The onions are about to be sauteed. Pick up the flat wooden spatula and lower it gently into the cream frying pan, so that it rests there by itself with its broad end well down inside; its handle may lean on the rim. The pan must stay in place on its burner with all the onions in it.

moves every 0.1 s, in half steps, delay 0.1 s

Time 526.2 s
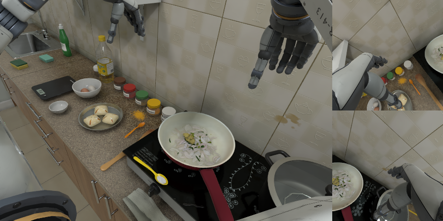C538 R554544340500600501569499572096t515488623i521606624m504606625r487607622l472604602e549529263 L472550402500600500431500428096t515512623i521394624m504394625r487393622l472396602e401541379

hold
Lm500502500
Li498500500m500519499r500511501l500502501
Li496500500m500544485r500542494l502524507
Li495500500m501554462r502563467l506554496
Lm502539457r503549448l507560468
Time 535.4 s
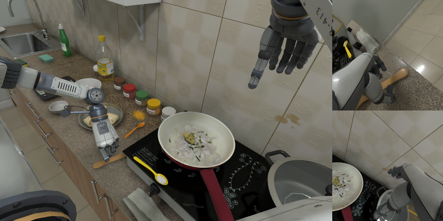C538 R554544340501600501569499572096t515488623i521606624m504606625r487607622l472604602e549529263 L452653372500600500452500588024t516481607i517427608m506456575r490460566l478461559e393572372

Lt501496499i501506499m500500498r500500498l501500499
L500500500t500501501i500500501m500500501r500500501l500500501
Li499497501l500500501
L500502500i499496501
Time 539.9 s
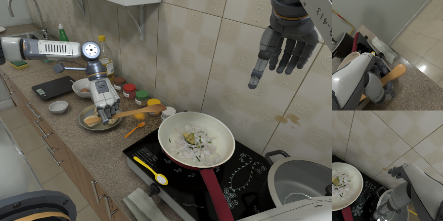C538 R554544340501600501569499572096t515488623i521606624m504606625r487607622l472604602e549529263 L455612375500600500449500586011t518473607i519438608m506455563r490458556l478459551e387556373

hold
hold
hold
L527488486
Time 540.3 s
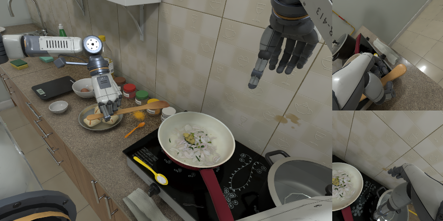C538 R554544340501600501569499572096t515488623i521606624m504606625r487607622l472604602e549529263 L457609375500600500450500586011t518473607i519438608m506455563r490458556l478459551e388556374

L555476470
L573472461500502500500
L581474455
L585478453
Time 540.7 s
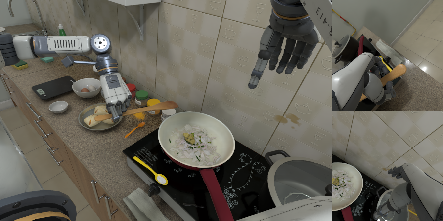C538 R554544340501600501569499572096t515488623i521606624m504606625r487607622l472604602e549529263 L467605370500600500450500587011t518473607i519438608m506455563r490458556l478459551e395558377

L586486451497502503500
L589496451494502508500
L589506454491500514500e607508502
L581524458492500516500e602510492
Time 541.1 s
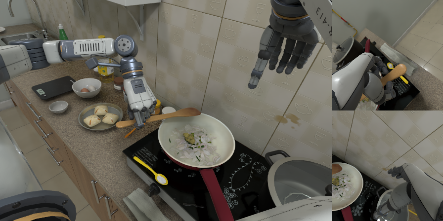C538 R554544340501600501569499572096t515488623i521606624m504606625r487607622l472604602e549529263 L486602359496600498451500587011t518473607i519438608m506455563r490458556l478459551e414561380

L567540465491500514500e589516485
L543550476494500508500
L520548488499500502500
L507542495
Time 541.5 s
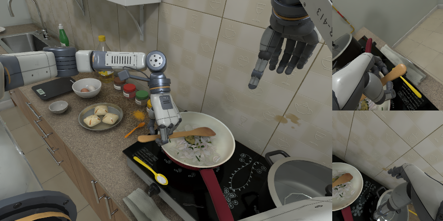C538 R554544340501600501569499572096t515488623i521606624m504606625r487607622l472604602e549529263 L500609351485599492452500587011t518473607i519438608m506455563r490458556l478459551e433564377

L503532500
L502524501
L500514500
L498508499
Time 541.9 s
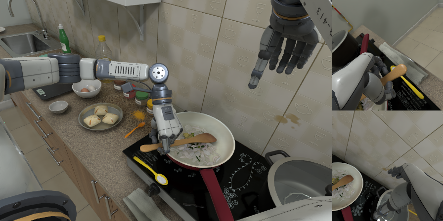C538 R554544340501600501569499572096t515488623i521606624m504606625r487607622l472604602e549529263 L501617351486599492451500587011t518473607i519438608m506455563r490458556l478459551e434568376

Lt498496496r500499500
hold
hold
hold
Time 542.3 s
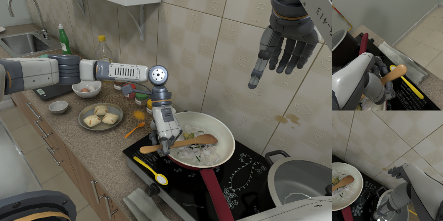C538 R554544340501600501569499572096t515488623i521606624m504606625r487607622l472604602e549529263 L501618351486599492452500587011t517472607i519438608m506455563r490457556l478459551e434568376

hold
hold
hold
Lt500498499i500505498
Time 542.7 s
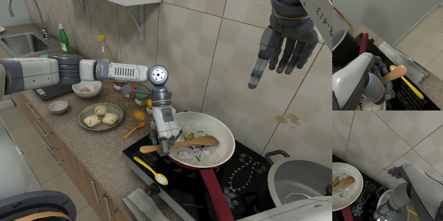C538 R554544340501600501569499572096t515488623i521606624m504606625r487607622l472604602e549529263 L501618351486599492452500587011t517472607i519438608m506455563r490457556l478459551e434568376

Lt500499500i500501500
Lt500502500i500498500
Lt499504500i500496500
Lt499507498i499490499m500501502r500501502l500500501
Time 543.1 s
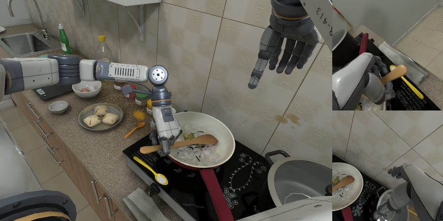C538 R554544340501600501569499572096t515488623i521606624m504606625r487607622l472604602e549529263 L501618351486599492452500587012t517473608i518437609m506455563r490457556l478459551e434568376

Lt500506499m500501506r500502503
Lt501502500i499495500m500502507r501503504l501502505
Li499499500m500501507r500501506l501501503
L500490500t500499500m500500505l501502504
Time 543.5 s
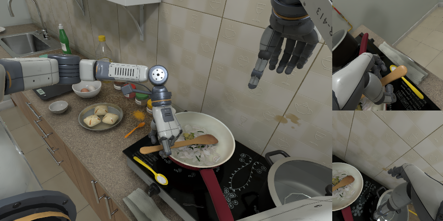C538 R554544340501600501569499572096t515488623i521606624m504606625r487607622l472604602e549529263 L501618351486599492452500587023t516480606i517427608m506457568r490459559l478459553e434568376

L500470500501500498500r500500504l501502503
L497448503503500497500m500499502
L494430511502500494500r500500502l500500502
L483426525502500494500
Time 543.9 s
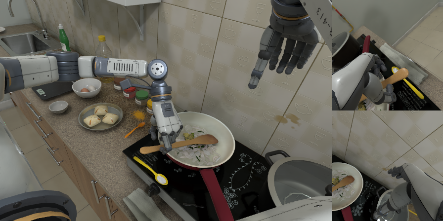C538 R554544340500600501569499572096t515488623i521606624m504606625r487607622l472604602e549529263 L501612351487599493452500588022t516479606i517427608m506457574r490460565l479462558e433566377

L466436545503500493500
L453452565503500493500e449470515
L445470574505500494500e444474511
L441482579505500494500
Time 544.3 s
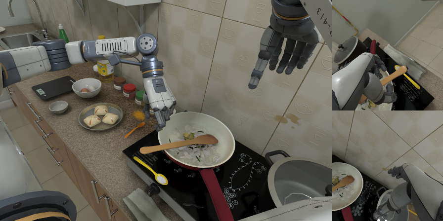C538 R554544340500600501569499572096t515488623i521606624m504606625r487607622l472604602e549529263 L494598360493600496452500587022t516479606i517427608m506456574r490460566l479461559e425559380

L441486579502500494500
L447488575502500494500
L453488565504502495500
L465492546503502497500
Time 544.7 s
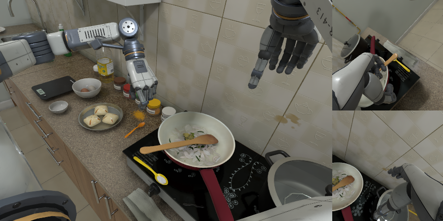C538 R554544340501600501569499572096t515488623i521606624m504606625r487607622l472604602e549529263 L482594377499600498451501587022t516479606i517427608m506456574r490460566l479461559e413557381

L484496523
hold
hold
hold
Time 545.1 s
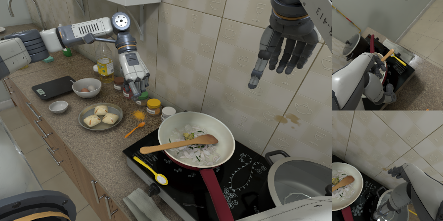C538 R554544340500600501569499572096t515488623i521606624m504606625r487607622l472604602e549529263 L477593384500600499452501588022t516479606i517427608m506456574r490460566l479461559e411556380

hold
hold
hold
hold
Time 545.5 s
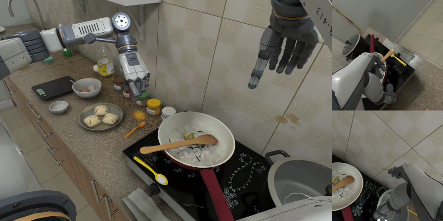C538 R554544340501600501569499572096t515488623i521606624m504606625r487607622l472604602e549529263 L477593383500600500452500588022t516479606i517427608m506456574r490460566l479461559e411556380

hold
hold
hold
hold
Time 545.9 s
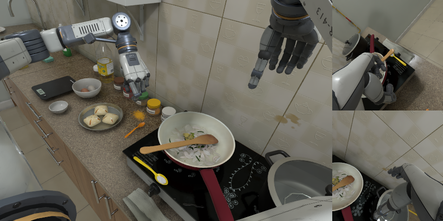C538 R554544340501600501569499572096t515488623i521606624m504606625r487607622l472604602e549529263 L477593383500600500452500588022t516479606i517427608m506456574r490460566l479461559e411556381

done
